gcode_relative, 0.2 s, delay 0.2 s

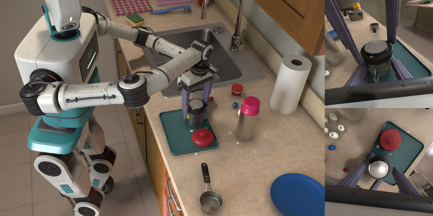R 539 18 99, -1 0 -100, -73 -68 1, 89. L 541 15 41, 15 -89 -44, -98 -17 1, 68. Base. Camera 557 -1013 1049, -10 72 -69, 99 15 0

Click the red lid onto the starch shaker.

T1 G91 G1 X0.5 Y-1.9 Z12.2 A0.3 B-0.3 C10.4 S49.0
T2 G91 G1 X0.0 Y0.0 Z0.0 A0.0 B0.0 C0.0 S59.2
